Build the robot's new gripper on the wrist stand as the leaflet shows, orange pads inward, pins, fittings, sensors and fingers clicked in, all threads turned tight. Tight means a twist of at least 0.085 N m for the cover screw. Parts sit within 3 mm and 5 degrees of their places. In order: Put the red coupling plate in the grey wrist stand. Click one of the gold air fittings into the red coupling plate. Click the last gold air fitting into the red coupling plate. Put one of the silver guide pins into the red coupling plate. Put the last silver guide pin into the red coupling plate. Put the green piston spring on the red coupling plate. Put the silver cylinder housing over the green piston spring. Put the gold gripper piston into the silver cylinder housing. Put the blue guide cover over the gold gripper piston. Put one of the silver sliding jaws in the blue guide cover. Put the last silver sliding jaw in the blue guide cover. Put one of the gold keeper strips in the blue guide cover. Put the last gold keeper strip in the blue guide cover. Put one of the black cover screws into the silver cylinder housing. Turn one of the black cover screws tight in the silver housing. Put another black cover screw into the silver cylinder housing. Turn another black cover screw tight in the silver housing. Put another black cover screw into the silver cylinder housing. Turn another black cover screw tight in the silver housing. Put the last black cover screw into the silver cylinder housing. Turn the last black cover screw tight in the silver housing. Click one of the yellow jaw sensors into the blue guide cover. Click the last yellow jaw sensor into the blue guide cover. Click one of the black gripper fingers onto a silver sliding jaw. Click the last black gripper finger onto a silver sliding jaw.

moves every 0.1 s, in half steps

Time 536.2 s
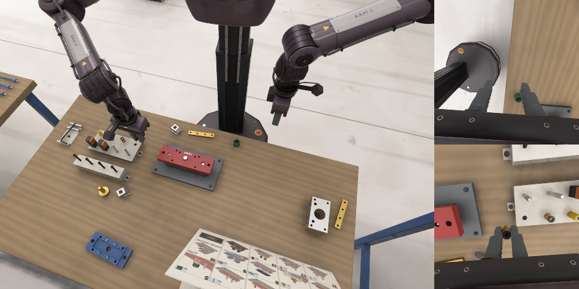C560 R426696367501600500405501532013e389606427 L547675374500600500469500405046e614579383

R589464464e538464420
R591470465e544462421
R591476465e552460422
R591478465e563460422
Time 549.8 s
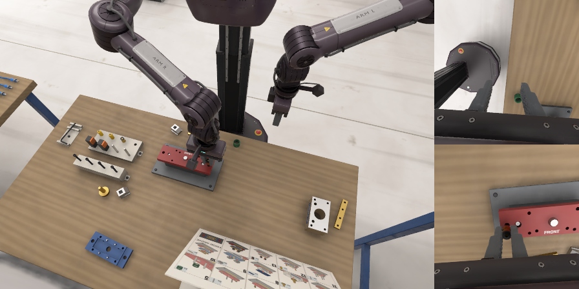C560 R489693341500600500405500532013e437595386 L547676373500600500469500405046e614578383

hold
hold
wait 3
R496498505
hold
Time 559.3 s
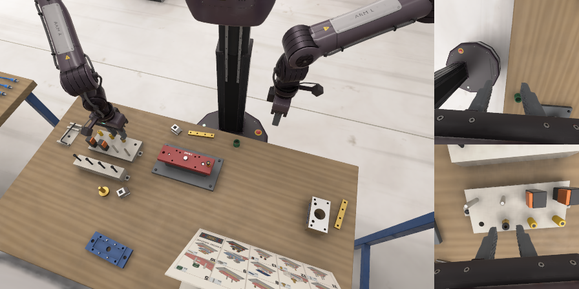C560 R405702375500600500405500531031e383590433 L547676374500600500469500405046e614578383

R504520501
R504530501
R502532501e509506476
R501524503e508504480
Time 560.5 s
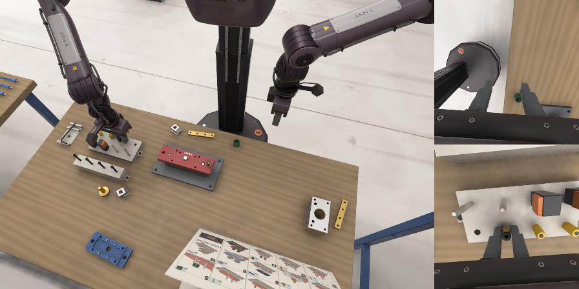C560 R405710375500600500405500531014e385593429 L547676374500600500469500405046e614579383

hold
hold
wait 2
R502480501
R502462501
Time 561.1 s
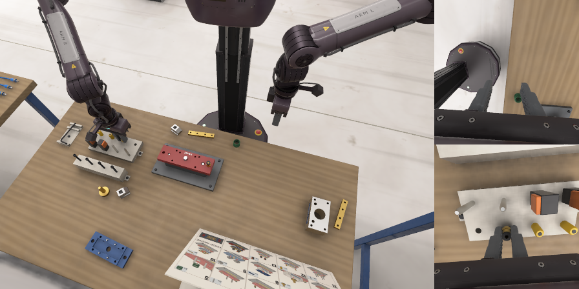C560 R405708374500600500405500531013e385592429 L547676373500600500469500405046e614579383

R506450500
R516446498
R539442483
R563444471
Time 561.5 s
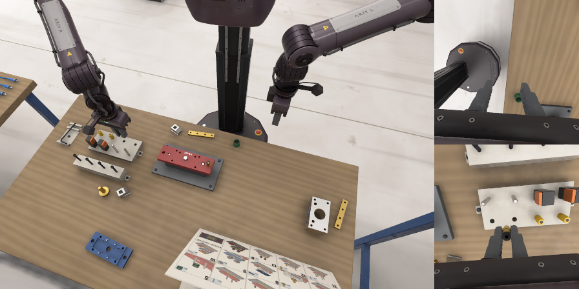C560 R411696372500600500405500531013e384588431 L547675374500600500469500405046e614579383

R580454467
R587464463
R590472462
R588478462
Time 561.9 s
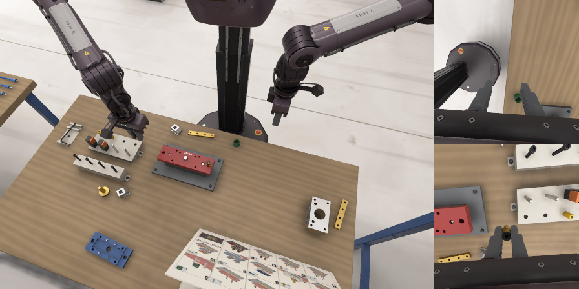C560 R430688363500600500405500531013e390587419 L547676373500600500469500405046e614579383

R587488463e550496432
R585496465
R567506471
R548516482
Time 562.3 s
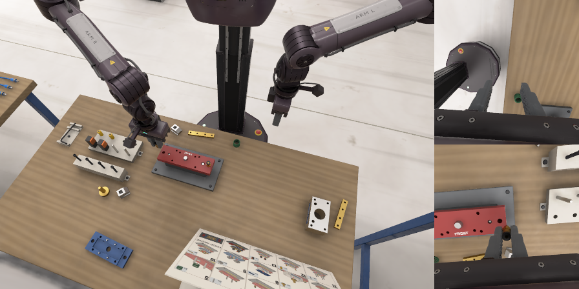C560 R447689356500600500405499531013e401587406 L547676373500600500469500405046e614579383

R523520492
R504520500
hold
R499502504
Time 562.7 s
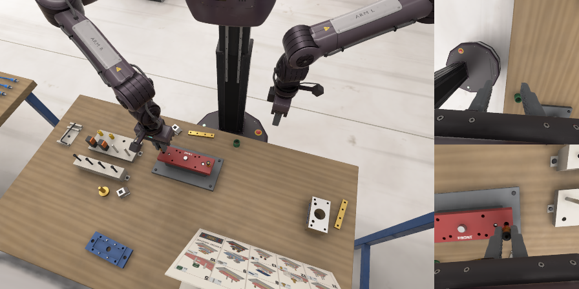C560 R449692355500600500405500531013e403590403 L547676374500600500469500405046e614579383

hold
hold
R501506503
R501512503
R499514502
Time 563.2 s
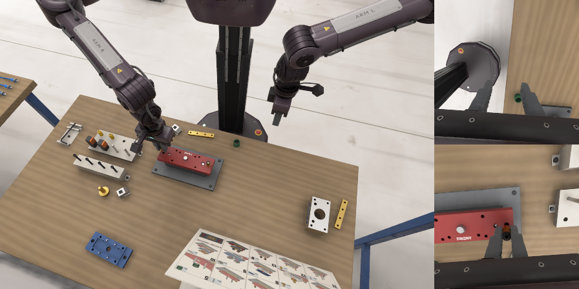C560 R449694355500600500405500531013e404590403 L547676374500600500469500405046e614579383

R499510502
R499508502
R499508502
hold
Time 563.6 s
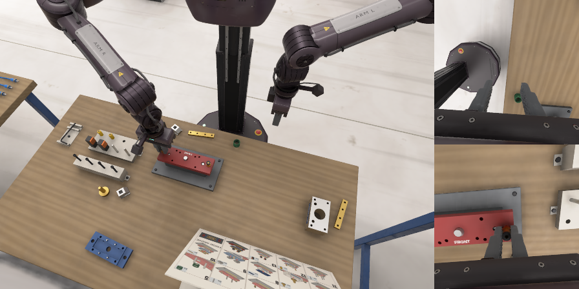C560 R449696355500600500405500531013e404592403 L547676374500600500469500405046e614579383

hold
hold
R501504503
R501510503
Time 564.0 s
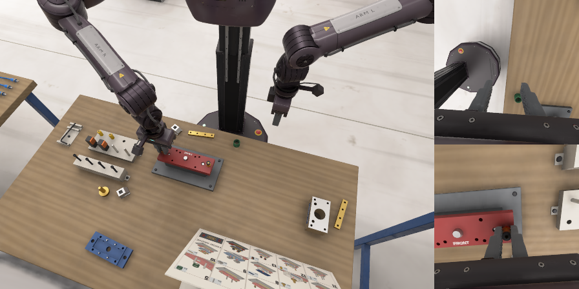C560 R449697355500600500405500531013e404592403 L547676374500600500469500405046e614579383

R499512502
R499514502
R499520502
R499524502
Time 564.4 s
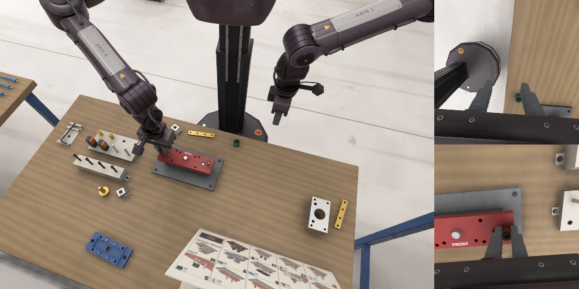C560 R449698355499600500405500531013e405593402 L547675374500600500469500405046e614579383

R499526502
hold
hold
R499508502
R500496504
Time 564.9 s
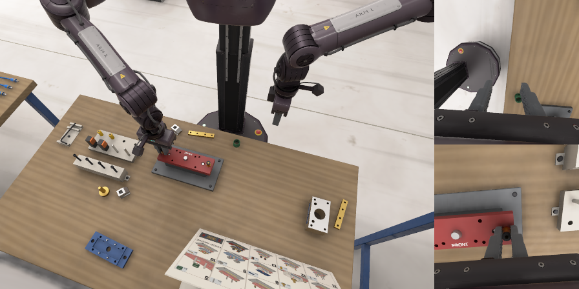C560 R449698355500600500405500531013e405593402 L547676374500600500469500405046e614579383

R501494503
R501492503
hold
hold
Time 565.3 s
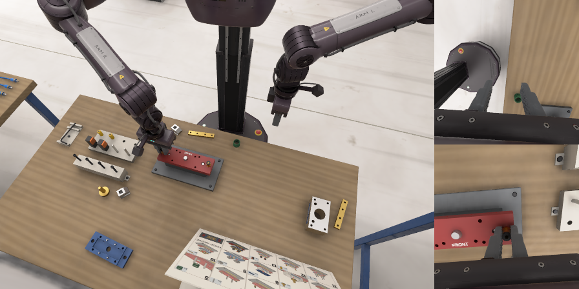C560 R449698355500600500405500531013e405593403 L547676373500600500469500405046e614579383

R501496503498500499513
hold
hold
R499496502501500498500
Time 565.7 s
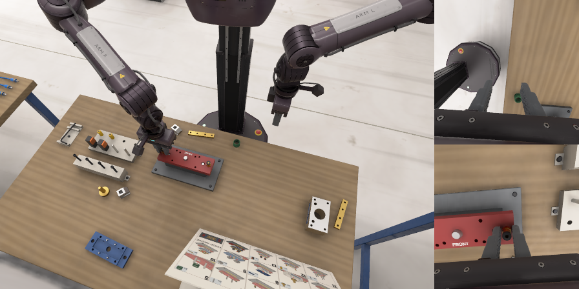C560 R449697355499600500405500531026e404592403 L547676373500600500469500405046e614579383

hold
hold
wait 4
R500500504
hold
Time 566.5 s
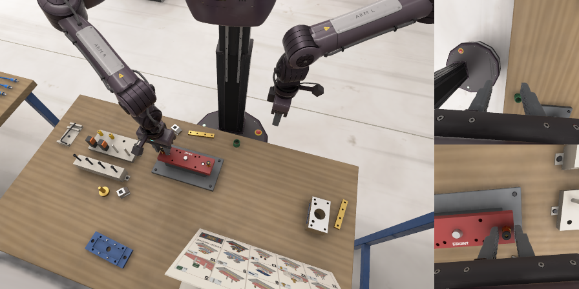C560 R449697355500600500405500531026e404592403 L547676374500600500469500405046e614579383

hold
hold
R499482502
R497464503
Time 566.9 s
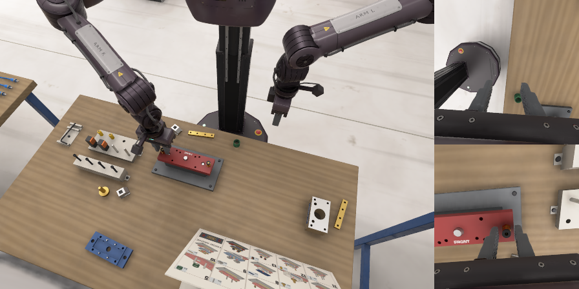C560 R449695355500600500405500531026e404592403 L547676373500600500469500405046e614579383

R488460504500504500500
R472468506500506500500
R445476509500510500500e476480523
R420486512500516500500
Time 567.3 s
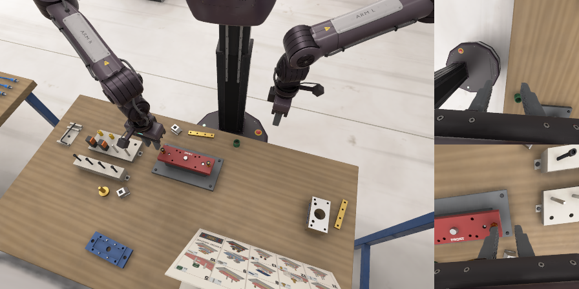C560 R440688356500600500407500537026e399587407 L547675373500600500469500405046e614578383

R407496513500520500500
R404504514500520500500
R409510512500520500500
R418518511500518500500
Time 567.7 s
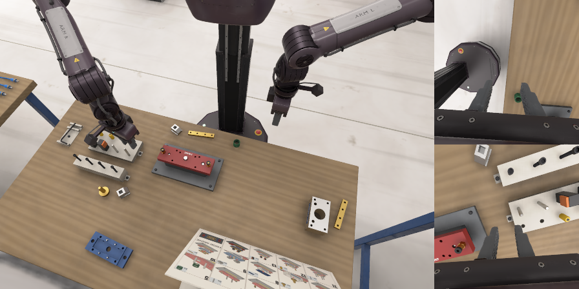C560 R419690358500600500414500551026e391587417 L547676374500600500469500405046e614578383

R442522510500512500500
R470522505499506502500
R488514504
hold
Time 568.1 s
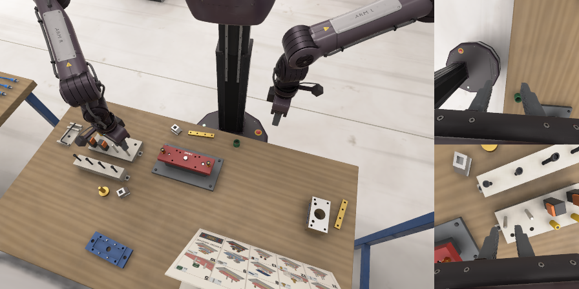C560 R412694359500600500416500555026e390589420 L547676373500600500469500405046e614578383

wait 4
R502498501
hold
hold
hold
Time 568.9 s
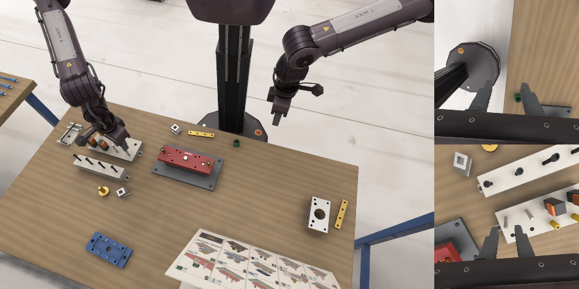C560 R413694359500600500416500555026e390589420 L547676374500600500469500405046e614578383

R504514501
R504530501
R501540503
R501542503
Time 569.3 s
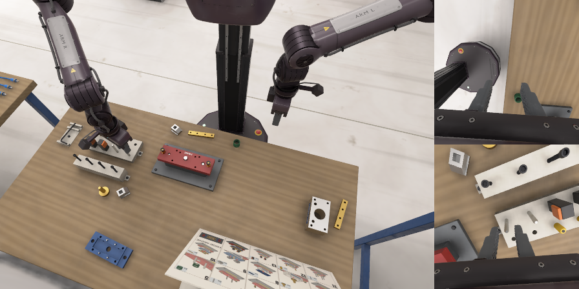C560 R413700359500600500416500555026e391592418 L547676374500600500469500405046e614578383

R501536503
R499526502
R501512503
hold
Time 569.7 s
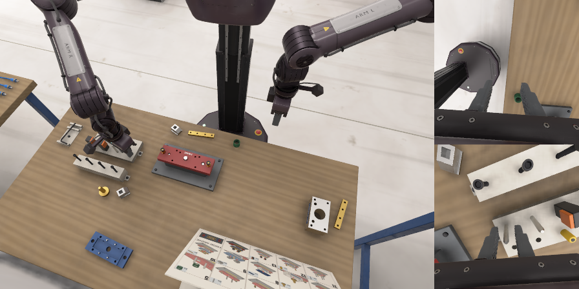C560 R413706359500600500416500555026e392595417 L547676374500600500469500405046e614578383

hold
R501498503500500500474
hold
hold
hold
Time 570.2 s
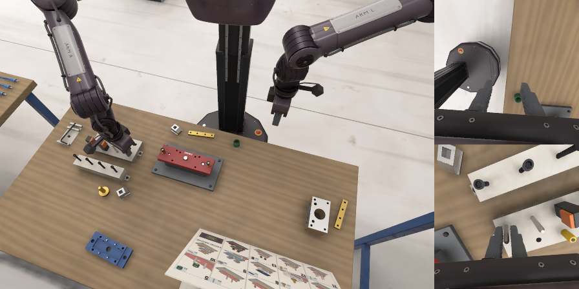C560 R413706359500600500416500555008e392595417 L547676374500600500469500405046e614578383

hold
hold
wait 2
R501482503
R502464501
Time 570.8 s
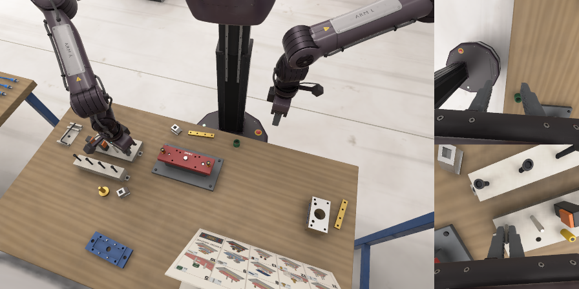C560 R413705359500600500416500555007e392594418 L547676373500600500469500405046e614578383

R505452498
R513450494e501478492
R534450479e515480474
R555452464e529482460
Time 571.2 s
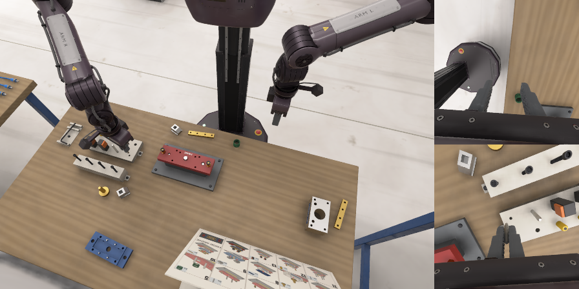C560 R416694356500600500416500555007e392590417 L547676374500600500469500405046e614579383

R573458456
R583468459
R587472465
R590476473
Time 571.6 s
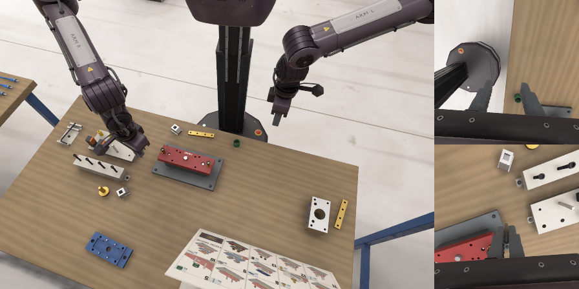C560 R434687347499600500416499555007e401587406 L547676373500600500469500405046e614578383

R593480483
R595484492
R598488502e550496461 Le499500497
R597492510e555484464
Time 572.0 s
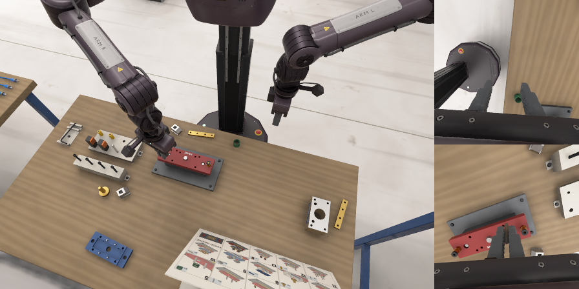C560 R455683344499600500416500555007e411587397 L547676374500600500469500405046e614578383

R593496519e552490467
R587500525e547502473
R568510524
R544518519499500497500
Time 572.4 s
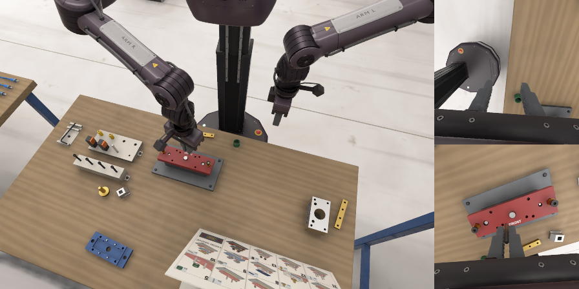C560 R474684349499600500416499555007e421586391 L547676373500600500469500405046e614578383

R519520512
R502518505
R499510502
hold
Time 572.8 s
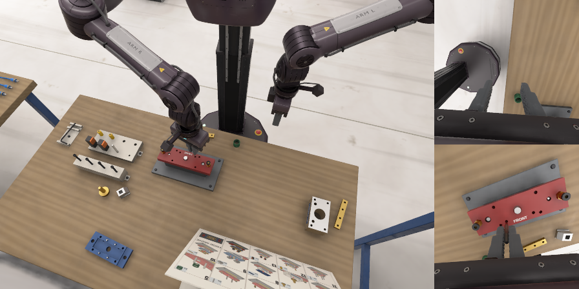C560 R477688350500600500416500555007e422589391 L547676373500600500469500405046e614578383

R499500504
hold
hold
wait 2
R497498503
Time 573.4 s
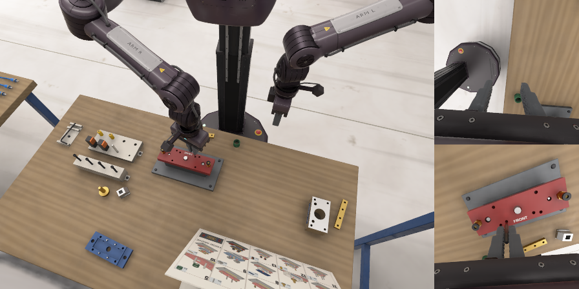C560 R477688350500600500416500555007e422589391 L547676373500600500469500405046e614578383

hold
hold
hold
R499506502
R499512502
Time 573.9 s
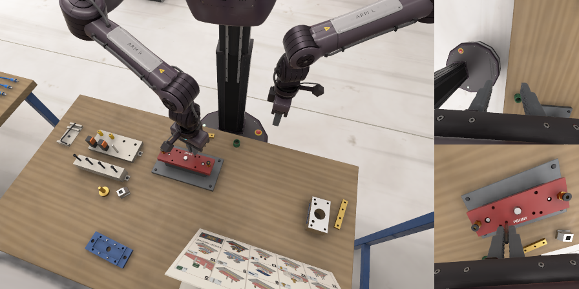C560 R477689350500600500416500555007e422589391 L547676374500600500469500405046e614578383

R499514502
R499510502
R499508504
R499508504
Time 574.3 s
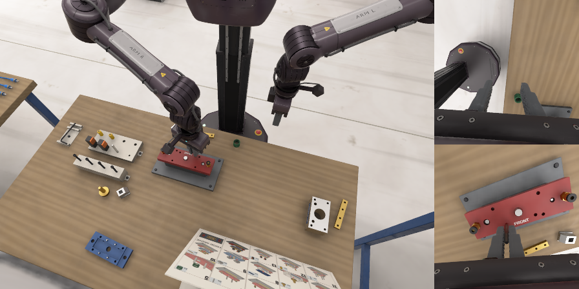C560 R477691350500600500416500555007e423591391 L547676373500600500469500405046e614578383

hold
hold
hold
R499508504
R499516504
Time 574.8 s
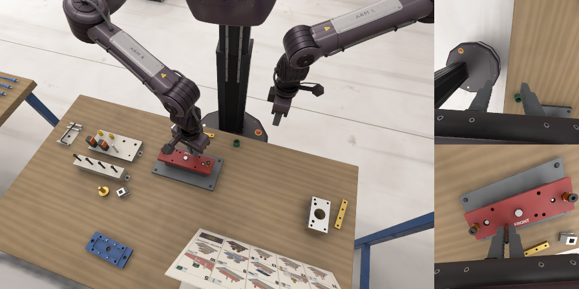C560 R477692350500600500416500555007e423591391 L547676374500600500469500405046e614578383

R499518504
R499520504
R497518503
hold
hold
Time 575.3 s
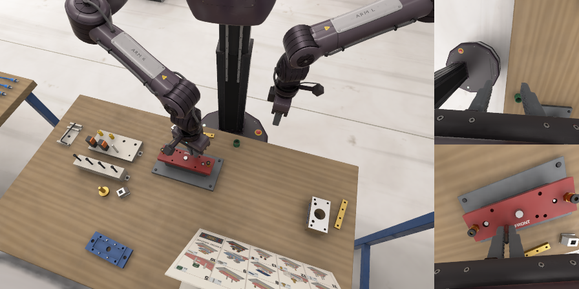C560 R477694350500600499416501555007e424592391 L547676374500600500469500405046e614578383

R499504504
R499496504
hold
hold
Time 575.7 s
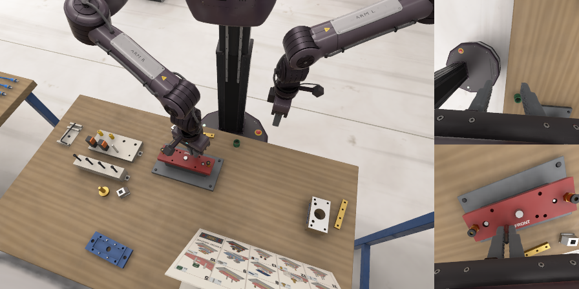C560 R477694350500600500416500555007e423592391 L547676373500600500469500405046e614578383

hold
hold
R499496504500500500513
hold
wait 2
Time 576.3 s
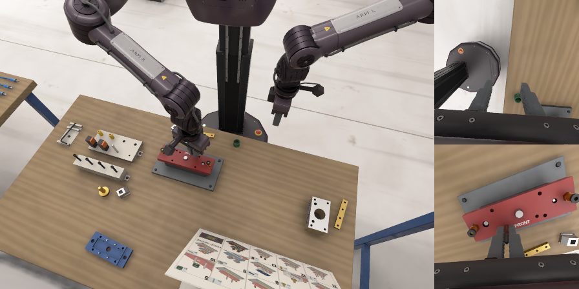C560 R477694350500600500416500555007e423592391 L547676373500600500469500405046e614578383

hold
hold
R497498501
hold
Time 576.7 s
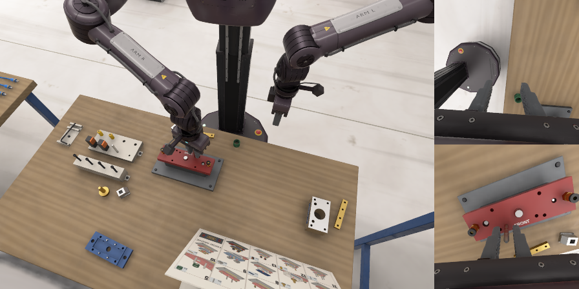C560 R477693350500600500416500555020e423592391 L547676374500600500469500405046e614578383

hold
hold
R499480504
R499460504
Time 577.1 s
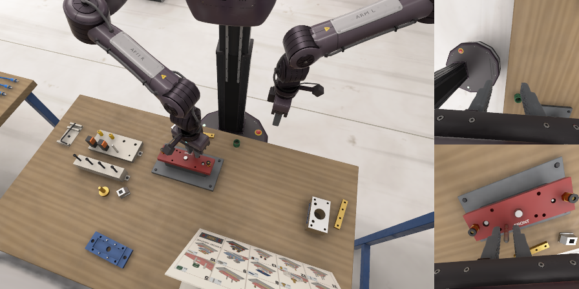C560 R477691350500600500416500555020e423591391 L547676373500600500469500405046e614578383

R497454503500502500500
R491456505e494472500
R468466509500510500500e482462508 Le496502499
R439478513500518500503e462468521
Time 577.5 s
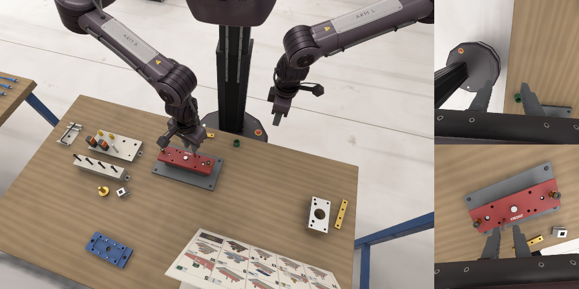C560 R474682350500600500418500558020e420584392 L547676374500600500469500405046e614578383

R418488517500524500500e446484533
R402494520500528500505
R398500520500530500500
R398502520500530500506
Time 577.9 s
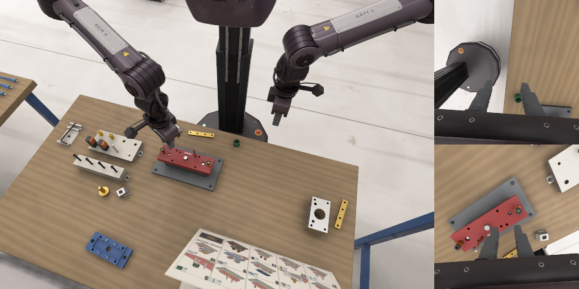C560 R456681353500600500430500571025e405582402 L547676374500600500469500405046e614579383

R399506521500528500500
R399508521500528500500
R401510521502530501500e460500547
R401514521502530501500
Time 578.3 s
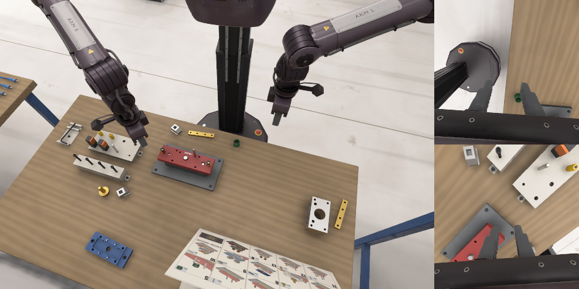C560 R431683358500600500450500587026e394583414 L547675374500600500469500405046e614578383

R403516518500530500500
R402522520500528500500
R407526519499526502500
R418530517499526502500
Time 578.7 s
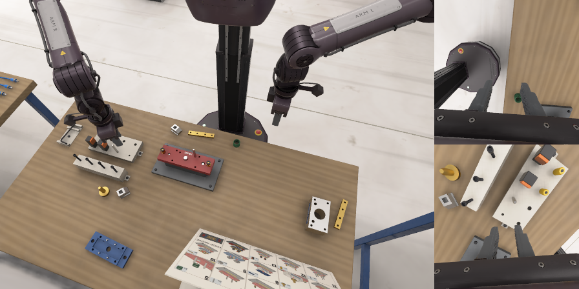C560 R409688361500600500471500596026e387585424 L547676374500600500469500405046e614578383

R442530512500518500500
R469528507500510500500
R490516503
R499504502
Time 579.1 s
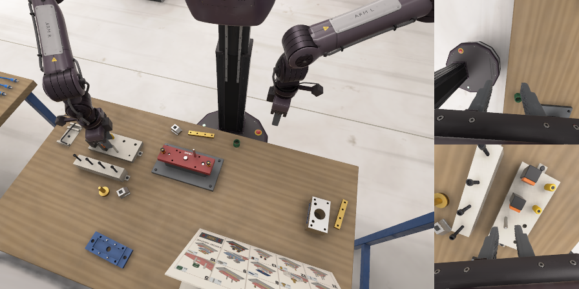C560 R400694363500600500480500598026e386588426 L547676374500600500469500405046e614578383

hold
hold
hold
hold
R504498501
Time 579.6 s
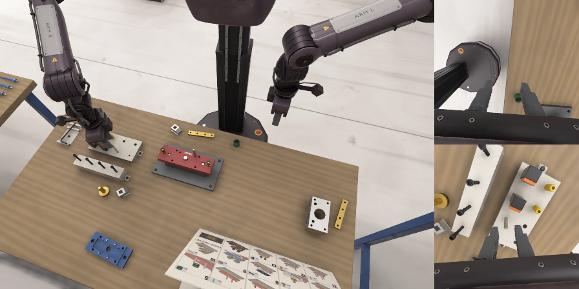C560 R400694363500600500480500598026e386588426 L547676374500600500469500405046e614578383

R506496502
hold
R502498501
hold
hold
